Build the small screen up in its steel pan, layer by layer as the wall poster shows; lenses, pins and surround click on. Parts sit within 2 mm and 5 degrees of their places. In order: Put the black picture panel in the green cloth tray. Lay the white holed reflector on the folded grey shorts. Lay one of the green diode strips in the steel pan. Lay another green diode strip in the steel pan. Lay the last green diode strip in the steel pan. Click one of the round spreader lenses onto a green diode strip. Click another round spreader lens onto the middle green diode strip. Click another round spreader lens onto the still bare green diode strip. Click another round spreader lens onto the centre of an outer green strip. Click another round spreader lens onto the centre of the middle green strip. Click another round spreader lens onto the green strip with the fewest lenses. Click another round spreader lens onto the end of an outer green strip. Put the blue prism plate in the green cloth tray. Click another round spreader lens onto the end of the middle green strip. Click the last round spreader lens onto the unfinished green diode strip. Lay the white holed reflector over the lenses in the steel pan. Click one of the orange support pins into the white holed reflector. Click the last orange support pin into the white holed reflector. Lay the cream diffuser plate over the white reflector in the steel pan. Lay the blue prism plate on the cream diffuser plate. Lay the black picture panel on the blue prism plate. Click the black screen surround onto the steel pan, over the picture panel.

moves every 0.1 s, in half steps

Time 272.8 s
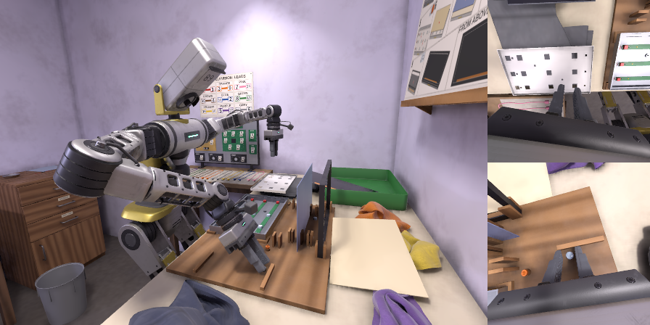C512 R505595381557579477462500408025e428520348 L532552540500600500439500421018e484507593

hold
R500502500
R500500500500500500475
hold
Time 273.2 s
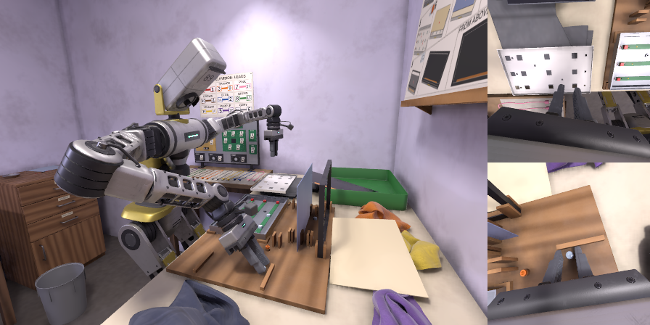C512 R505595381556579477462500408014e428520348 L532552540500600500439500421018e484507593

hold
hold
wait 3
R500492500
R500482500
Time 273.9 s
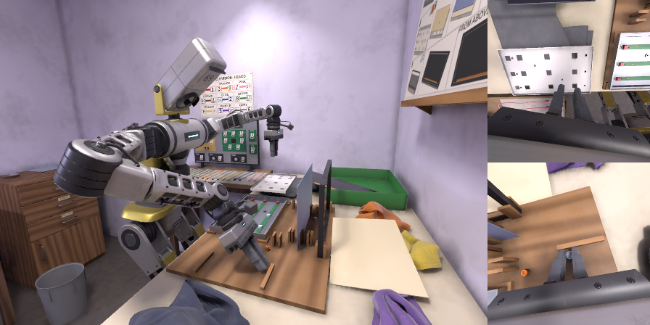C512 R505594381556579477462500408013e428520348 L532552540500600500439500421018e484507593

R501468502
R501458508500496500500
R506454528500490500500
R512456552498484501500
